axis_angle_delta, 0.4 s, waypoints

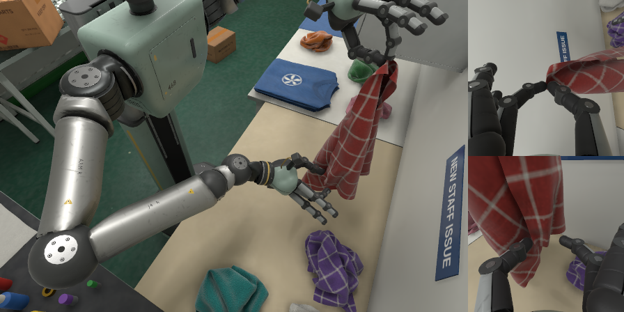R 607 -77 1015, 82 49 -31, 51 -86 1, 39, tips 0 -29 145, 23 101 130, 0 28 146, -23 101 131. L 614 -6 1338, 78 -45 -43, -37 22 -90, 0, tips 0 11 144, 23 -77 145, 0 -6 144, -23 -77 145. Base. Camera 590 -463 1592, -32 49 -81, 87 49 -4

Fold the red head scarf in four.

right position: 0.2 0.0 0.1; gripper: 3.9; thumb: 0.0 0.0 0.0; index: 0.0 0.1 -0.1; middle: 0.0 0.0 0.0; ring: 0.0 0.2 -0.2
left position: 0.0 0.0 0.0; rotation: 0.11 -0.11 -0.99 0.5; thumb: 0.0 -1.0 -0.4; index: 0.0 0.0 0.0; middle: 0.0 1.1 -0.5; ring: 0.0 0.0 0.0
base: 0.0 -0.1 0.0
